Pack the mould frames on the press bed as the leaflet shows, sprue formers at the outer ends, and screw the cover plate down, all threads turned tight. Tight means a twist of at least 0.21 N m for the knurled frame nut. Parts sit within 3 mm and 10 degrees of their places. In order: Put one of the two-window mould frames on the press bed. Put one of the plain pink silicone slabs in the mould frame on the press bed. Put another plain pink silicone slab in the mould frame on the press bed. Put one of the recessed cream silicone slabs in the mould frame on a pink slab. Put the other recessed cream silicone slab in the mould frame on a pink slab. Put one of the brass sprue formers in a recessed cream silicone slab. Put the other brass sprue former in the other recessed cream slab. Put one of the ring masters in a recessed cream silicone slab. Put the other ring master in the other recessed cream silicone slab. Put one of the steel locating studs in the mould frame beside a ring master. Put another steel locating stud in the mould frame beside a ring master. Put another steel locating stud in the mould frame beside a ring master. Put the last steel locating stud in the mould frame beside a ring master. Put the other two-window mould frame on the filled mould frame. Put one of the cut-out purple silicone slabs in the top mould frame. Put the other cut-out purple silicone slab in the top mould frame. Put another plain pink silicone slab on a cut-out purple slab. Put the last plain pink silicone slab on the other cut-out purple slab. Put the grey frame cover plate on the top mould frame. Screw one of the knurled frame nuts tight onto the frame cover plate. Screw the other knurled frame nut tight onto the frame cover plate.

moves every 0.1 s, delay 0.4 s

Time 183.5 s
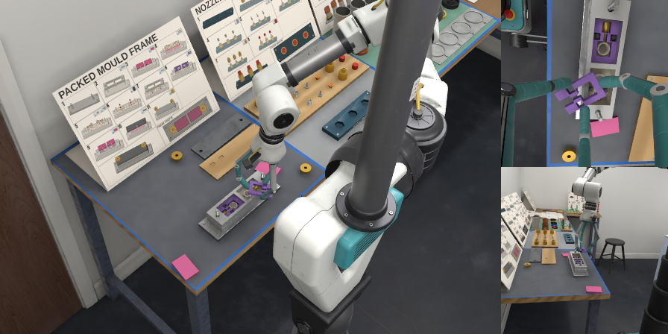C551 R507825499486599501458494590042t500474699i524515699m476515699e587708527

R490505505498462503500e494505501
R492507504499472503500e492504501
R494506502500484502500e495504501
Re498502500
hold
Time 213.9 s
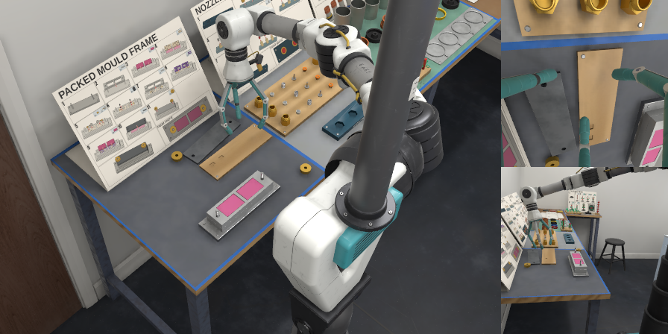C551 R497834563508595471524470408085t500451699i542524700m458524700e551735523

hold
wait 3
R497498497501489500500t500503500i497498500m503498500
R493498496502477500500t500507500i491495499m509495499
R488498494503463501500t500502500i497498500m503498500
R487499494503455502500t500498500i502501500m498501500
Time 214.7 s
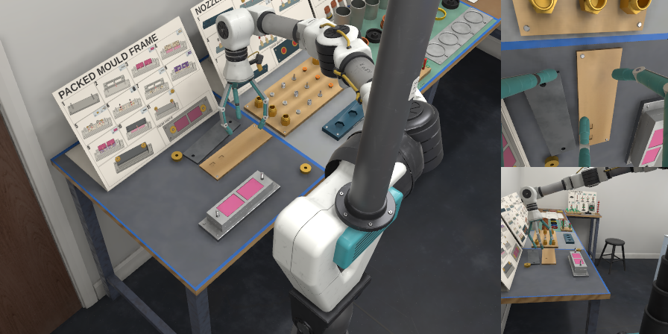C551 R497834562508595470524469408085t500451699i542524700m458524700e551735523

R488499493503450503500m495503500
R489500493503448503500
R489499493502448503500i501501500
R489499494502448504500
R489500494501448504500
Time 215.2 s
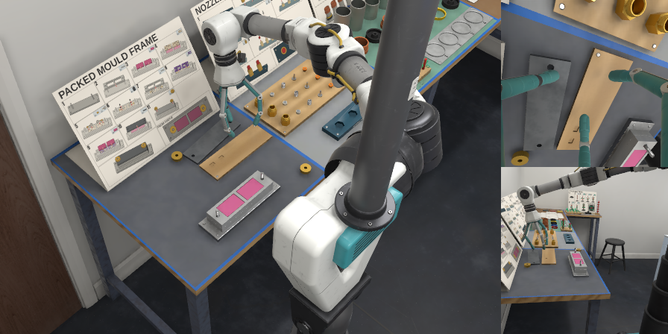C551 R494835562517596479562473426078t500453699i539522699m461523700e546733522

R490500494500448505500
R490500494499448504500
R491499494499448504500
R491499494498447504500
R491500495498447504500
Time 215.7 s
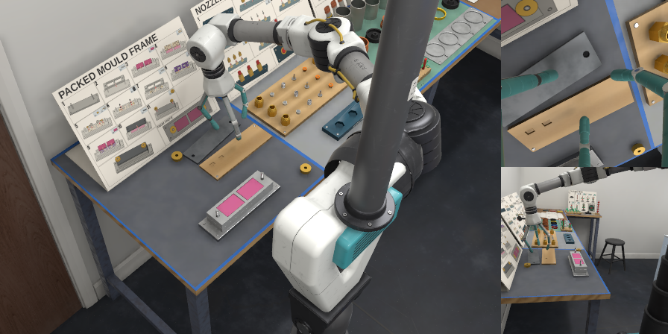C551 R489835561521598498597479491081t500453699i541524699m459524699e547730523

R491500496497447504500
R491500496496448503500
R491500496496448502500e507499501
R490500496495448502500
R490500497495447502500
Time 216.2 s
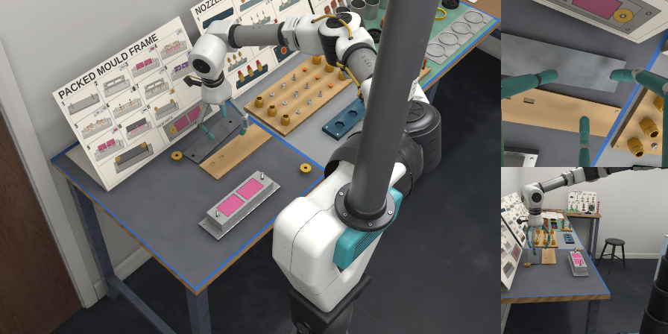C551 R484836560512599510575485564081t500453699i541524699m459524699e553728525

R490500498495447501500
R490500498496447500500
R489500497496447499500
R489500497496449499500
R489500497496451498500
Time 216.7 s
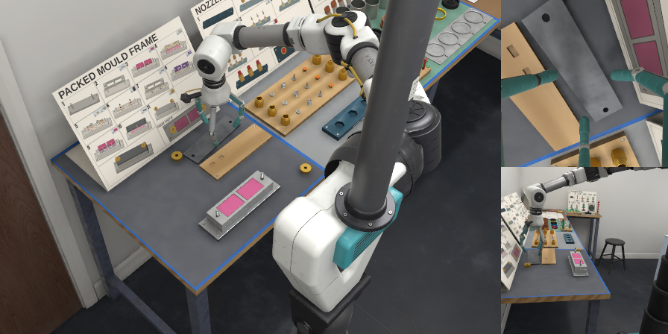C551 R479836559501600508508492599081t500453699i541524699m459524699e556728525

R490499497497459498500
R491499497498468498500
R494499497499481499500
hold
hold
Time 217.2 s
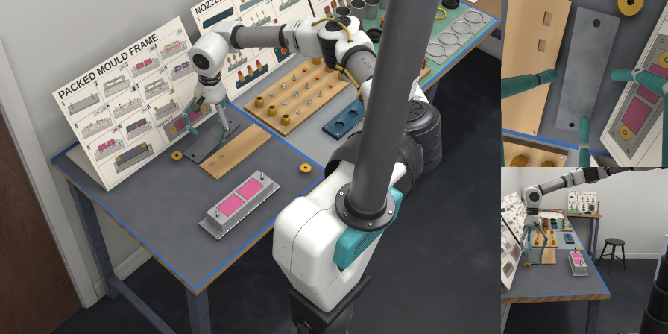C551 R475837558499600501437499578081t500453699i541524699m459524699e552730524

hold
hold
hold
hold
R500499499
hold
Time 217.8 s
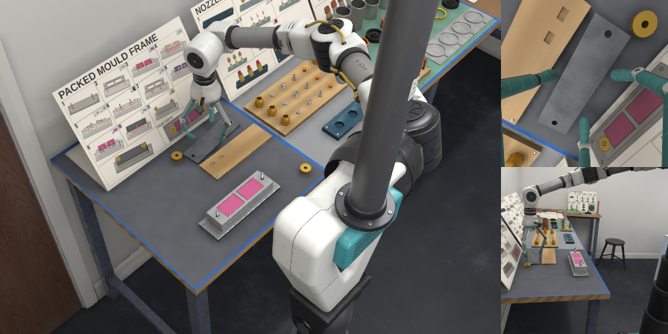C551 R473837558500600500421500562081t500453699i541524699m459524699e548731523

hold
R500498499
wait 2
R500501499
R501504499
R501506498
R501505498e498501498
R500503498501500500500
R500500499
hold
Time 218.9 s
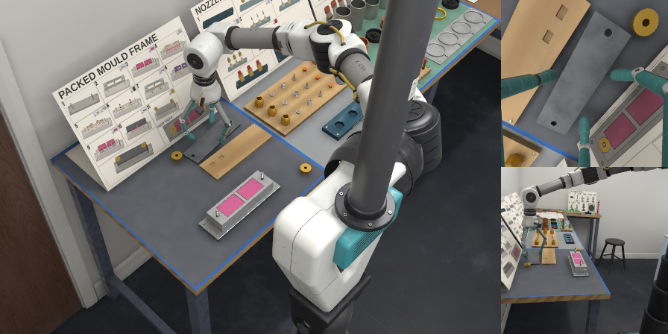C551 R473839558500600500421500562081t500453699i541524699m459524699e548732523

hold
R500499499500502501500t500498500i502501500m499501500
R499500499499503501500
R499502499t500499500
R500504499
R500505498
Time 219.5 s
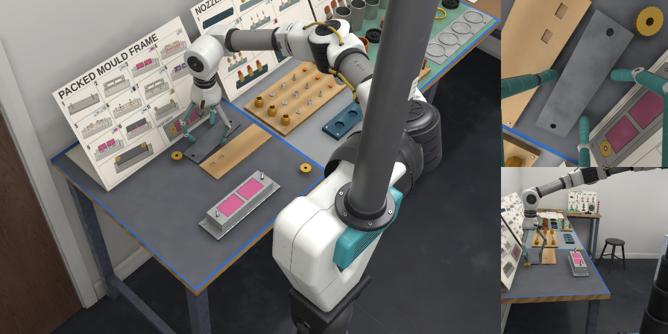C551 R473840558500600501421500562082t500453699i541524699m459524699e547731523

R500504498
hold
hold
R501501499t500503500i498499500m503499500
Rt500508500i493496500m508496500
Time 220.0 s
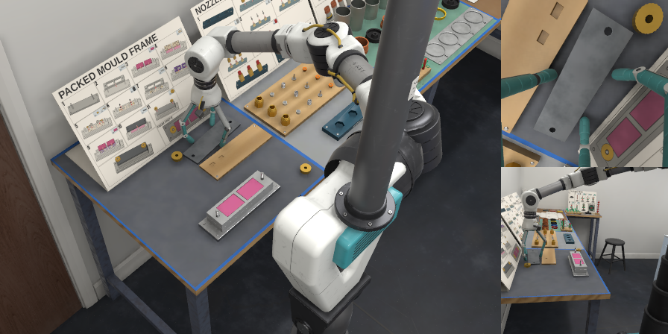C551 R472842558500600499423500564084t500451699i542524699m458524699e547733522

Rt500512500i490494500m511494500
Rt500499500i490494500
Rt500497500i496498500m510494500
R500501498t500501500i500499500m504496501
Rt500509499i493496499m506496499
Rt500516498i486492497m512492498
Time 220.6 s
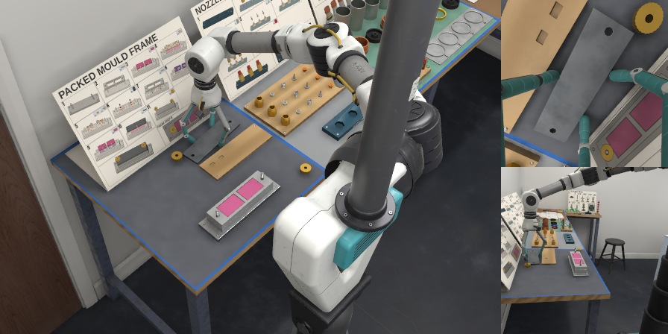C551 R472842558499600500423500564074t500456700i537521699m462523699e547733522

Rt500519497i481489496m518488496
R500500498i487489496
R500498498t500520497i491487497m512487497
R500497498i494486498m506486498
R500495498i494485498
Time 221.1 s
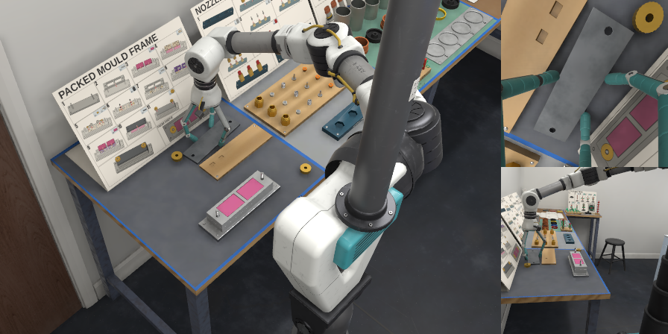C551 R472842558500600500423500564066t500456699i530520699m467521699e546733522

R500493498
R500490499i495485497m505485497
R501487499
R501483498i496484497m504485498
R501477496
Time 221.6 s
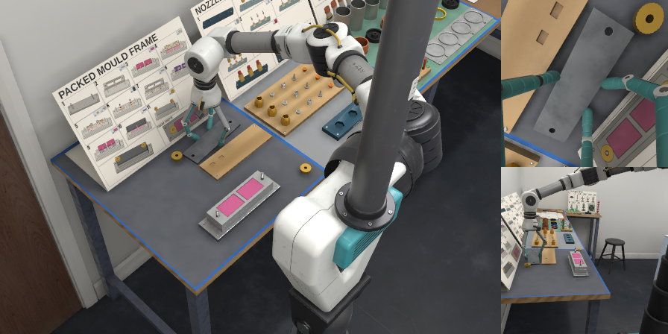C551 R472842558500600499423500564058t500456699i525519698m474520698e546733522

R502472494
R503467490500501500500i497484498m503485498
R506467484
R508469477500502499500i498484498m502485498
R511475470
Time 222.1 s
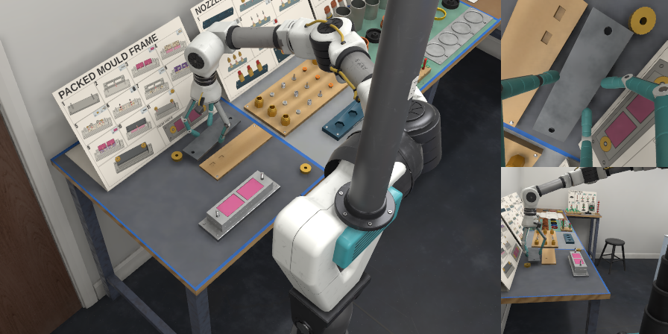C551 R473837558500600500423500564059t500455699i525518698m474519698e549730524

R512482465
R513488463499501500500
R513493461499501500500
R513496461500502500500
R513497461
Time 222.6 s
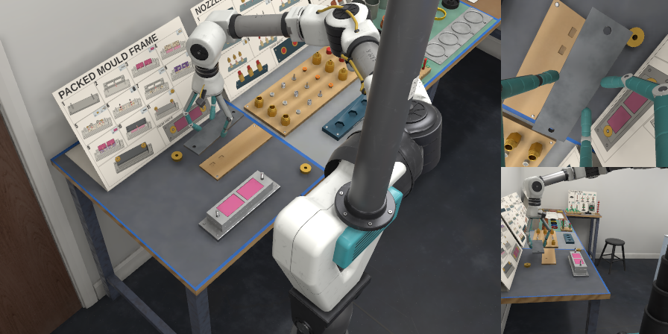C551 R475825551500600500424500565059t500455699i525517699m474518698e556723527

R513498461
R514498461499501499500
R514498460499501499500
R514498461e512496501
R514498461499501500500
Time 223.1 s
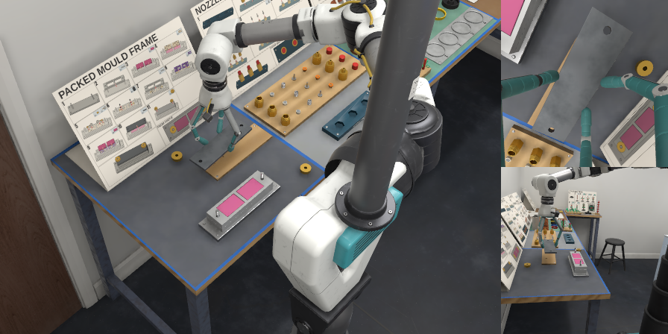C551 R481822535499600501425499566059t500455699i525517699m474518698e565720528

R513498461500502500500
R513498461
R513498463
R512498465499501499500
R511498469
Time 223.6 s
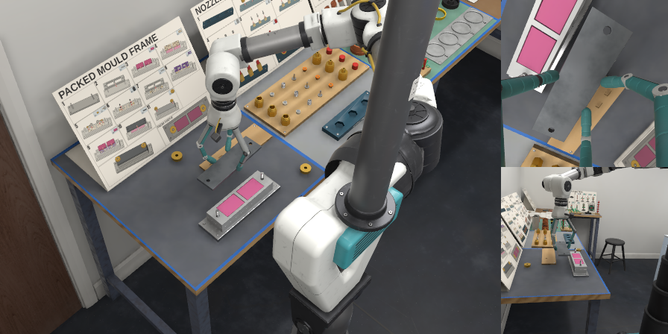C551 R486822519500600500426500568059t500455699i525517699m474518698e570719528

R508498474
R505498483
hold
hold
hold
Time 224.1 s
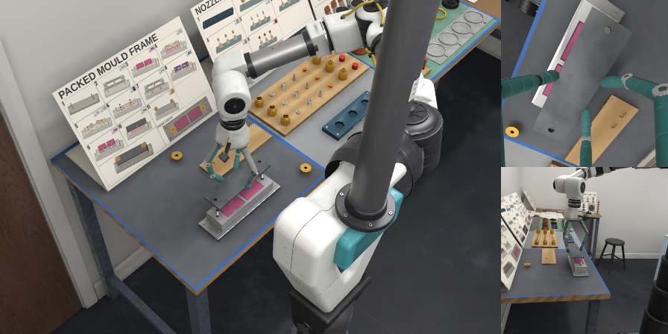C551 R492822504500600500428500569059t500455699i525517699m474518698e572720528

hold
hold
hold
R499499499
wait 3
R501499498501501501500
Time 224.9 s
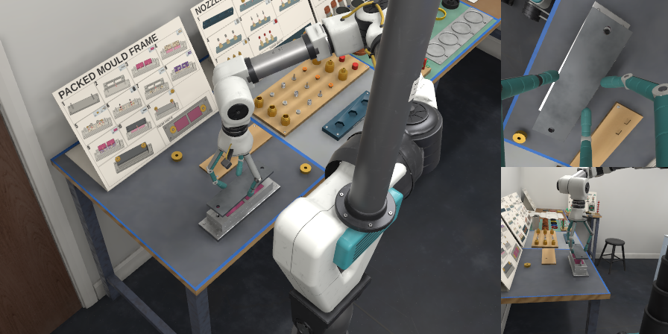C551 R493822500500600499428501569059t500455699i525517699m474518698e572720528

R501500498502501501500
R501502499502502501500
R500503499502502501500
R500504499
R500504498
R500505498
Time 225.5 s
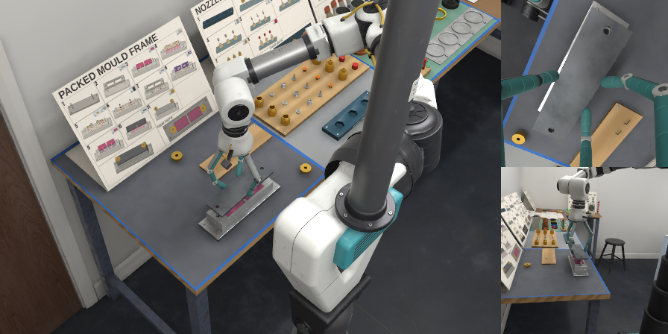C551 R493823500500600500428500570059t500455699i525517699m474518698e572720528

R500506498
R500508499
R500509499
R500507499
R500504499
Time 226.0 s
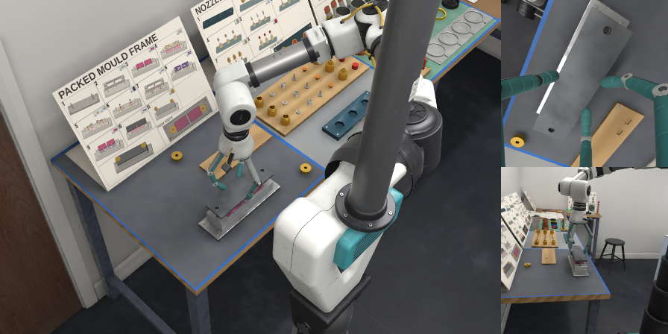C551 R493825500499600502429498571059t500455699i526517699m474518698e572721528

R500501499
R500500500
R499499499
R499499498
R500499497
